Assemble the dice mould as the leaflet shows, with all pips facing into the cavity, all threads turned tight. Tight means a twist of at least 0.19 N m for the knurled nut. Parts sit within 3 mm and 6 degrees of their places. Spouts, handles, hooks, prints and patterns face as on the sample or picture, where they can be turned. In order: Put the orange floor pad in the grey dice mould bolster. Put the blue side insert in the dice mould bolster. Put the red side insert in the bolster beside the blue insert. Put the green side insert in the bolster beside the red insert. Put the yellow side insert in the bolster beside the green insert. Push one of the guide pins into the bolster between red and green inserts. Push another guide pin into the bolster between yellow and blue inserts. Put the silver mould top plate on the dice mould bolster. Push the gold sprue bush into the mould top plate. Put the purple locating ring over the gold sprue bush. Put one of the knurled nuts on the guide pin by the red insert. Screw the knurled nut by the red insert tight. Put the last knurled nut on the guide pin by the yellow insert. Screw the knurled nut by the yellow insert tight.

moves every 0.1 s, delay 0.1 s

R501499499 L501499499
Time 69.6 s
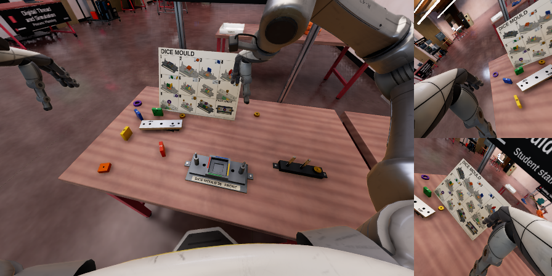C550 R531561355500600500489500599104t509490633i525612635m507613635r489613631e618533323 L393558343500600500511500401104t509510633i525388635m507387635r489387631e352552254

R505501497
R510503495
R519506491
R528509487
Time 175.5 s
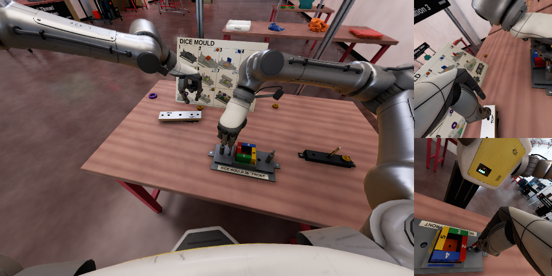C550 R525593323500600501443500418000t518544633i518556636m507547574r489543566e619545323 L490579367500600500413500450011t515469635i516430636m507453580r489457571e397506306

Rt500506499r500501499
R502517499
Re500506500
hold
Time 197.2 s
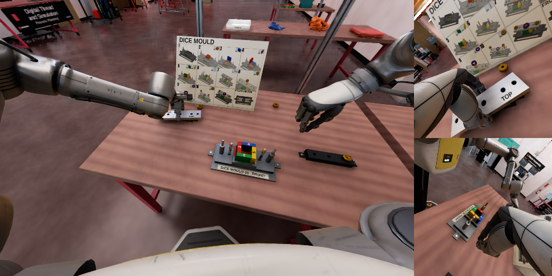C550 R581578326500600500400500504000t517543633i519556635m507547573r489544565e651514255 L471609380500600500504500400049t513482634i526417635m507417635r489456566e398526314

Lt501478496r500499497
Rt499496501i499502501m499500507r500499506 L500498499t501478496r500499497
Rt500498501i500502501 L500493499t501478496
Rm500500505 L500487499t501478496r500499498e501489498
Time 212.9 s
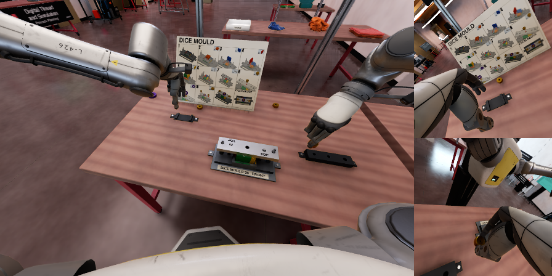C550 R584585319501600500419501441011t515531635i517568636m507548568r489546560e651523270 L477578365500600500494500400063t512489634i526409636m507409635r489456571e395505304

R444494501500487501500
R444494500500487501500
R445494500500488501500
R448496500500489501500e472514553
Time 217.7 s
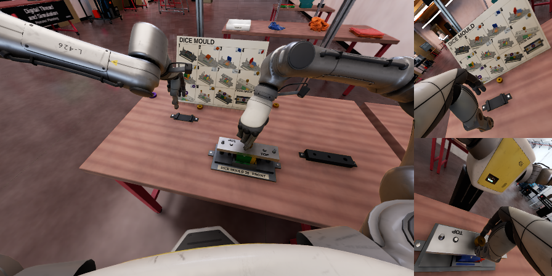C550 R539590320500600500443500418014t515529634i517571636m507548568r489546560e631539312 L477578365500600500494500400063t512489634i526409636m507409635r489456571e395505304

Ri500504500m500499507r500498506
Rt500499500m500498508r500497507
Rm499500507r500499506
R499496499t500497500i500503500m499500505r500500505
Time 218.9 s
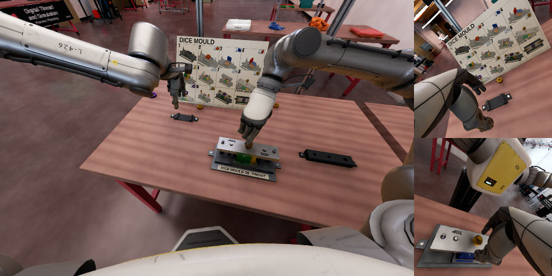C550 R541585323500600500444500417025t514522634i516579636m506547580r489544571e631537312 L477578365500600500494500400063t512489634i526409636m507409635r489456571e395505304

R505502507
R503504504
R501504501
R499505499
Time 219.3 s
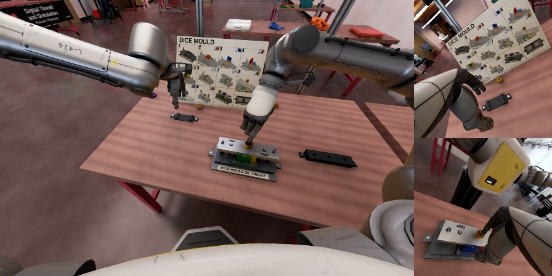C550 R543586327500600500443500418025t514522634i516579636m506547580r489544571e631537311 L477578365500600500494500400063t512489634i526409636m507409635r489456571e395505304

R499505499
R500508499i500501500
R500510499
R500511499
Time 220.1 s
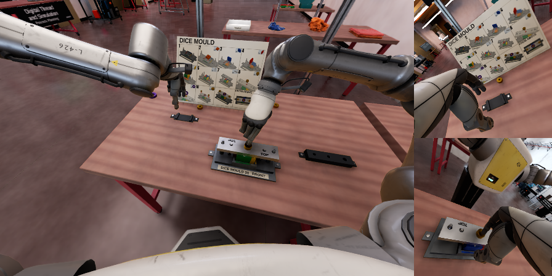C550 R543590327499600499444499417024t514522634i516578634m506547580r489544571e632540312 L477578365500600500494500400063t512489634i526409636m507409635r489456571e395505304

R501516501
hold
Ri499504503
Ri499505503
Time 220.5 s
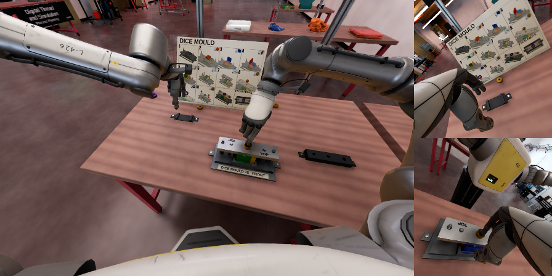C550 R543590327498600498444497417024t514522634i517578634m506547580r489544571e632540313 L477578366500600500494500400063t512489634i526409636m507409635r489456571e396505305

hold
hold
Ri499506503m500500501 Lt500503500i499497500m499505498
Lt498509501i496489501m498520489
Ri499507502 Lt498516500i494483500m499539467
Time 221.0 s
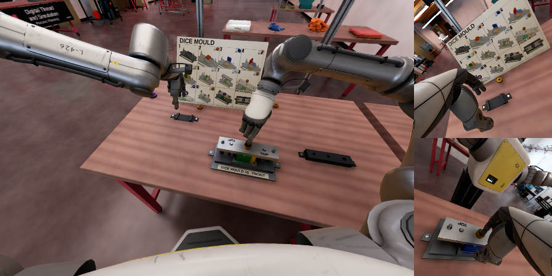C550 R543589327498600498444497417024t514522634i517577635m506547580r489544571e631540313 L477578366500600500494500400064t512490634i525407636m506413634r489456571e395505305

Lt497517499i493485499m500534457
Ri498508501 Lt498512498i494490498m502520460
hold
Ri498508502 Lm501501491
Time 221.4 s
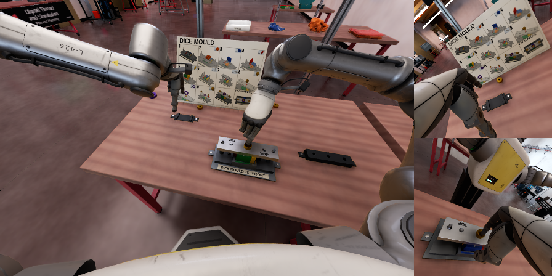C550 R543589328498600498444497417024t514522634i517578635m506547580r489544571e631540313 L477578366500600500494500400072t509509633i518389635m506451590r489456571e395505305

Ri498509502 Lm500500497
hold
R500513500
R500509499i499510501 L499500501t500496501i500502501
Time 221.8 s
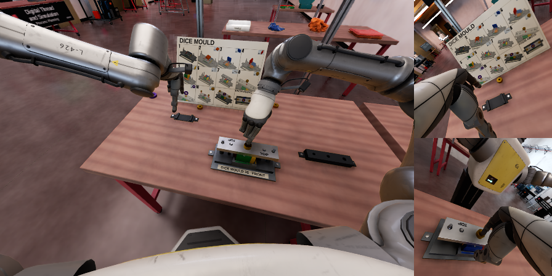C550 R543589328498600498444497417024t514522634i516578636m506547580r489544571e631540313 L477578366500600500494500400073t509510633i516389635m507453580r489456571e395505305

R499505499 L495501505t501493501i500506501
R499500499 L490503510t501490501i500509501
R499496498 L483505517500501500500t502490500i500510500
R499491498502501498500 L477507524t502490500i500509500
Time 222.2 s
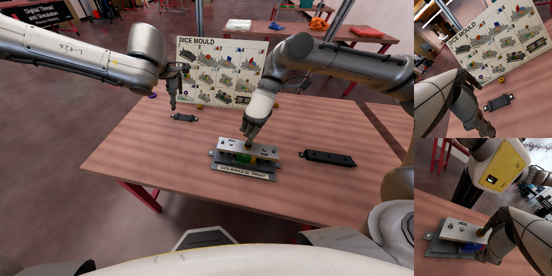C550 R543588327499600499444499417029t514522634i516587637m506547580r489544571e631539311 L473579369500600499494499400057t510500634i516399636m507453580r489456571e393506303

R503483504501505499500i500497499 L472510531501502500500t502491500i500510500
R509479513501511500500i501493499 L468512536501503500500t501495500i500504500e492514501
R516482523501517500500i501493499e510487487 L465513539501503500500t500495500i500504500m500500499r500500499e494514502
R522485531500521500500e511489485 L465513540501503500500t500501500i500499500m500501500r500501500e496515504
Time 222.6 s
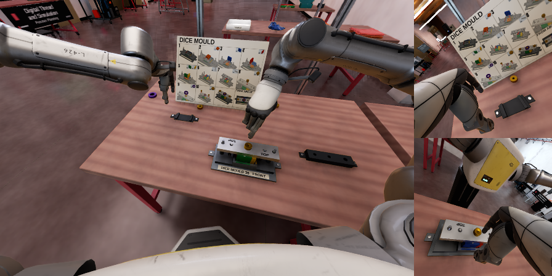C550 R546582331500600500435500424027t514522634i516583636m506547580r489544571e633536309 L463583382500600499491499400045t512492634i516407636m507453580r489456571e391510303

R525489536500525500500e511492485 L465514540501503500500t500498500i500503500m500500501e499516506
R526491538500527500500 L464514540501503500500i500502500m500500501
R526492538501528500500 L464513541501503500500t501490499i501510499m500500498r500499498
R527492538501529499500 L464513541501503500500t500500499i500500499m500500499r500499500
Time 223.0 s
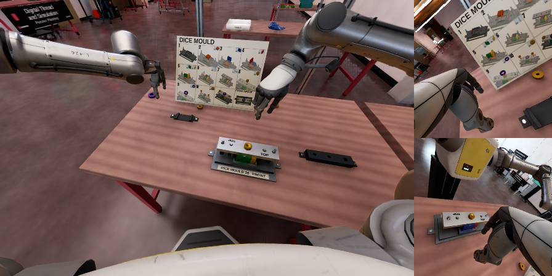C550 R556578346500600499412500452025t514522634i517580635m506547580r489544571e638532302 L448589399500600499486499401042t512489634i516410636m507453580r489457571e390516305

R526493537501529499500 L465514540501503500500t500501500i499500500m500500501
R526494537501528500500 L464515540501503500500t500502500i500497500m500500501
R525496537501526500500 L467515538501503500500i500499500e518525518
R524498535501523500500 L470514534t500499500e521525519
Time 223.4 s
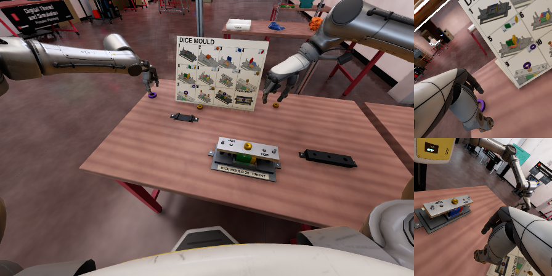C550 R567575363500600500400500491025t514522634i517580635m506547580r489544571e641531297 L433595416500600499481499402039t512488634i516411635m507453580r489456571e393524310

R520501529501519500500 L476514527501501500500e521524517
R515504522501514500500 L482514519501501501500e518524514
R509506514501509499500 L489512512
R504507506 L494510506501501500500
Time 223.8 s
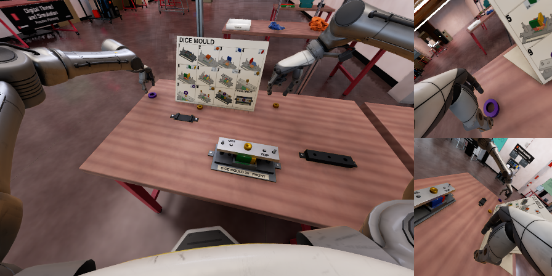C550 R576577375500600500402500517025t514522634i517580635m506547580r489544571e641531296 L424602427500600499479499402039t512487634i516411635m507453580r489456571e401535317

R500504501 L498506501
L499503499501500500500
hold
hold
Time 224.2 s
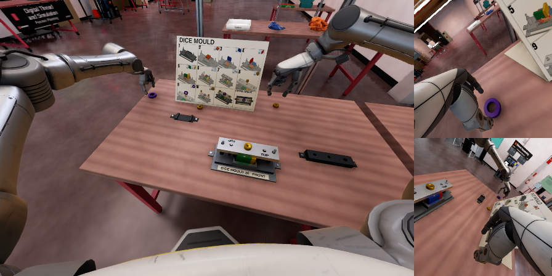C550 R576578375500600500402500518025t514522634i517580635m506547580r489544571e642531297 L423604428500600500479500402039t512487634i516411635m507453580r489456571e401537317

hold
hold
L499499498
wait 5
L500499498
hold
hold
L500499497
hold
L500499498
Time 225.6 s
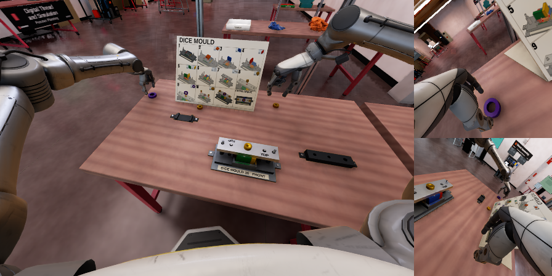C550 R576578375500600500402500518025t514522634i517580635m506547580r489544571e641531297 L423604428500600500479500402039t512487634i516411635m507453580r489456571e401537317

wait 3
L500503498
L500507498
L501510499
L501512499
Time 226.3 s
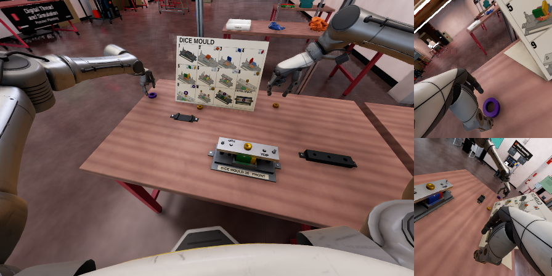C550 R576578376500600500402500518025t514522634i517580635m506547580r489544571e641531297 L423606428500600500479500402039t512487634i516411635m507453580r489456571e402538318

L500512498
L499510498
L499507498
L500505498
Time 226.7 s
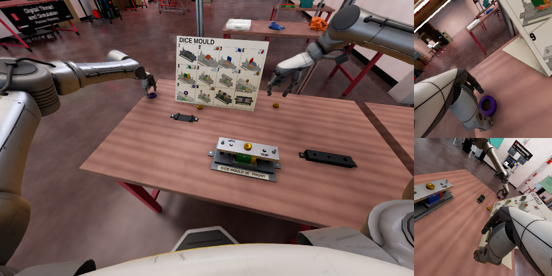C550 R576578375500600500402500518025t514522634i517580635m506547580r489544571e642531297 L424611428500600500479500402039t512487634i516411635m507453580r489456571e402541318

L499503498
hold
hold
Li500502500
Lt501497500i500506500
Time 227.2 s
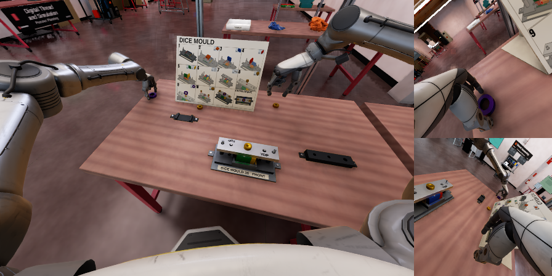C550 R576578376500600500402500518025t514522634i517580635m506547580r489544571e641531297 L424612428500600500479500402039t512487634i516410635m507453580r489456571e402542318

hold
Li500505500
Li500505500
Lt500498500
Li500505500
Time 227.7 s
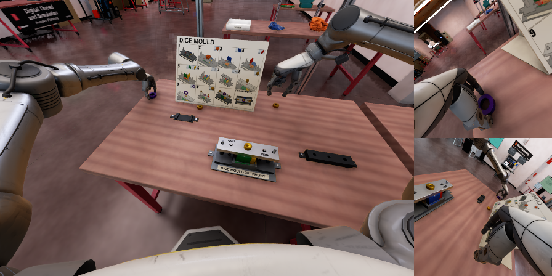C550 R576578376500600500402500518025t514522634i517580635m506547580r489544571e641531297 L424612428500600500479500402034t513485634i516416635m507453580r489456571e402542318

Lt500497500i500505500
Lt500497500
Lt500497500i500505500
Lt500496500i500505500
Lt500498500i501503500
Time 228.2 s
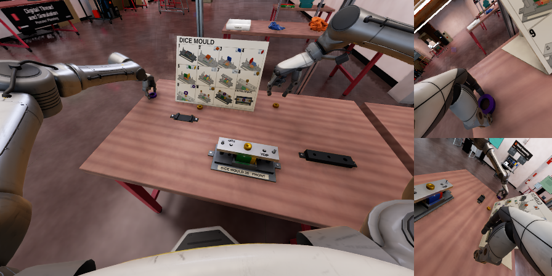C550 R576578376500600500402500518025t514522634i517580635m506547580r489544571e641531297 L424612428500600500479500402029t513482634i516419635m507453580r489456571e402542318

Lt500494500i501507499m500500498r500500498
Lt500491499i501510498m500500496r500500497
L500500498t500491499i501510498r500500497
Lt500490498i501511498m500500497r500500497
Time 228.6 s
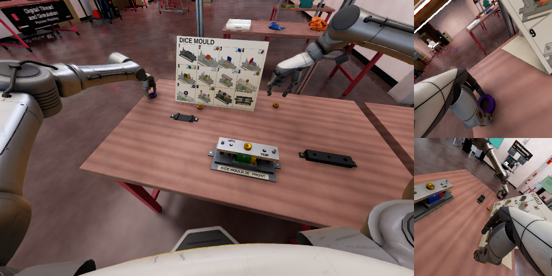C550 R576578376500600500402500518025t514522634i517580635m506547580r489544571e641531297 L424612428500600500479500402027t513480634i516421635m507453577r489456568e402542318

Lt500490498m500500497r500500497
Lt500490498m500500497r500500497
Lt500490499m500500497r500500497
L500499498t500490499m500500497r500499497
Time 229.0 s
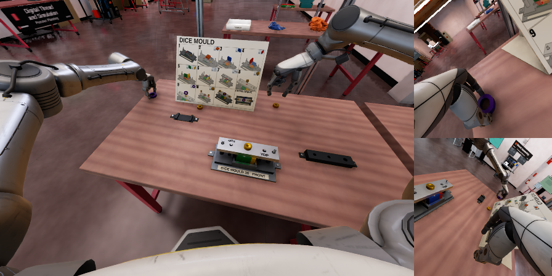C550 R576578376500600500402500518025t514522634i517580635m506547580r489544571e641531297 L424612428500600500479500402027t514480634i516421635m507453573r489456565e402542318

L500494498t500490499m500500497r500499497
L501488496500501500500t500490499m500500497
L509482489500503500500t500490499m500499497r500499498e496487497
L518480480500505500500t500489498e491479493
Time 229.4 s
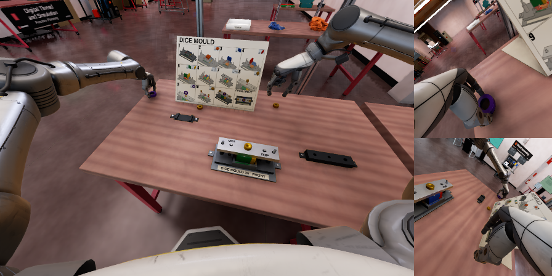C550 R576578375500600500402500518025t514522634i517580635m506547580r489544571e641531297 L424610427500600500478500402027t513480634i516421635m507453569r489455562e402540317

L528481471500507500500t500489498m500498499r499499499
L534485466500509500500t500489498
L537488463500510500500t500490499
L539490462500511500500t500490499
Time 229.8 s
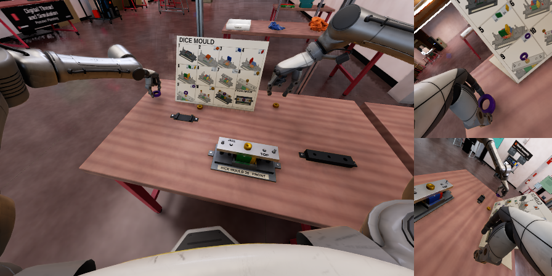C550 R576578376500600500402500518025t514522634i517580635m506547580r489544571e641531297 L438602414499600501466501406028t514480634i516421635m507451568r488454560e394529312

L539491461499511499500t500490499e494486493
L539491461499512499500t500489498
L540491461499512499500t500489498
L540491461499512499500t500490498
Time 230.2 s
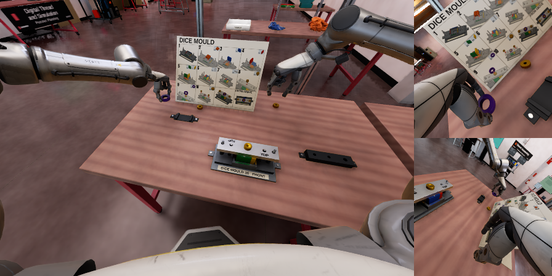C550 R576578376500600500402500518025t514522634i517580635m506547580r489544571e641532297 L455599399499600501451500413028t514480634i516421635m507451568r488454560e391523308

L539491461499513499500t500490499
L539491461500514500500t500490499e504491500
L539491461500513500500t500490499e507491502
L540491461499513499500t500489498e508492503
